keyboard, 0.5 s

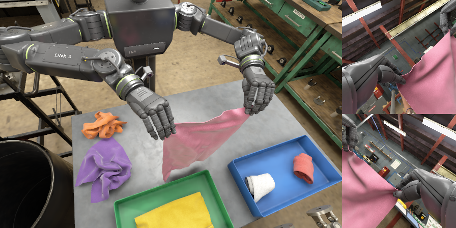R 24 336 177, 49 70 -52, 48 -72 -51, 0, tips 13 35 104, 18 43 106, 2 38 105, -11 39 102, -24 40 91. L 230 342 250, -7 68 -73, 3 73 68, 0, tips 13 -32 106, 17 -44 106, 3 -42 107, -11 -38 102, -23 -40 92. Base. Camera 1563, 7 83 55, 100 -8 0

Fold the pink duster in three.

R> a1 f1 L> d1 r2 l1
